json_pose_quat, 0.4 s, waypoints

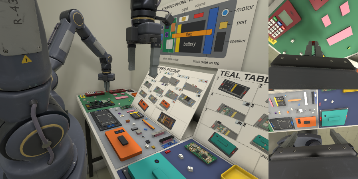R 338 -165 295, 0 0 -100, 0 -100 0, 110. L 426 425 64, 1 0 -100, 79 -61 0, 8. Base. Camera 114 -512 348, 48 83 -28, 87 -50 3
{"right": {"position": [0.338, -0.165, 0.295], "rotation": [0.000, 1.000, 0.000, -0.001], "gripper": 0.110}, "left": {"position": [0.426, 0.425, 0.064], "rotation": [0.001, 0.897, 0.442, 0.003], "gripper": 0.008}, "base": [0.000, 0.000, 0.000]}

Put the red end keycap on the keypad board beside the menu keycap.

{"right": {"position": [0.339, -0.165, 0.295], "rotation": [0.000, 1.000, 0.000, 0.000]}, "left": {"position": [0.397, 0.380, 0.065], "rotation": [0.000, 0.999, 0.041, 0.001], "gripper": 0.006}, "base": [0.000, 0.000, -0.001]}
